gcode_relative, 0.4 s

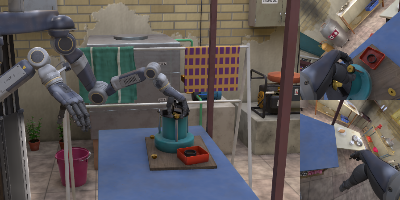R 463 -204 331, 0 0 -100, 100 0 0, 96, tips 15 -12 123, 21 106 124, 4 106 125, -13 107 122, -28 104 102. L 549 425 199, -1 0 -100, -88 -48 1, 33, tips 14 -22 125, 24 -70 126, 6 -70 125, -10 -40 66, -21 -39 59. Base. Camera 1268 -1162 735, -46 85 -26, 88 48 -1

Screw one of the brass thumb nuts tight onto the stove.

T1 G91 G1 X0.4 Y-0.4 Z-0.2
T2 G91 G1 X0.5 Y1.1 Z-0.3 A0.1 B-0.3 C47.1 S31.3
